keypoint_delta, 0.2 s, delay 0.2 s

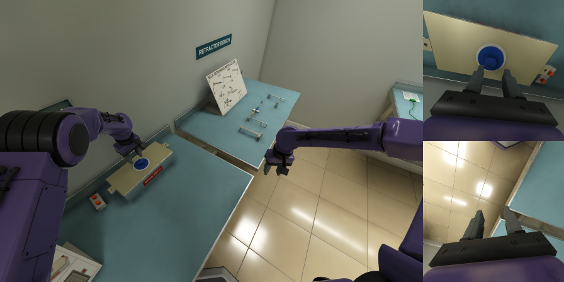R 265 586 383, 0 100 0, -100 0 4, 44. L -361 583 458, -7 100 5, -53 0 -85, 42. Base. Camera 1538, 0 72 70, 100 0 0

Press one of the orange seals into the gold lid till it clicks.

R499500500501499499501500499 L412460451508501495508501495 B500500500
